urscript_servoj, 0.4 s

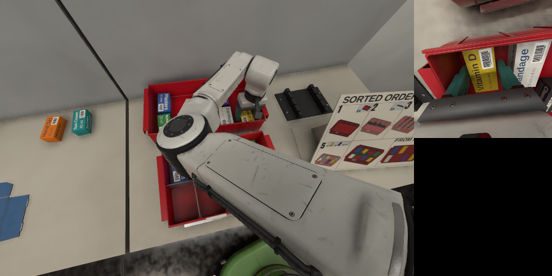R joints -34 62 98 86 -62 -81 -43, 775 -131 839, 0 0 -100, 22 97 0, 61. Torso joints 513. Base. Head -24 65. Camera 498 170 1412, 39 -17 -90, -41 -91 0
servoj([-0.5974, 1.0789, 1.7127, 1.4931, -1.0828, -1.4120, -0.7459])
rq_move(89)
set_torso([0.513])
set_base([0.000, 0.000, 0.0000])
set_head([-0.4210, 1.1296])

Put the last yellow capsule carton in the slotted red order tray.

servoj([-0.5990, 1.0749, 1.7153, 1.4898, -1.0794, -1.4079, -0.7436])
rq_move(111)
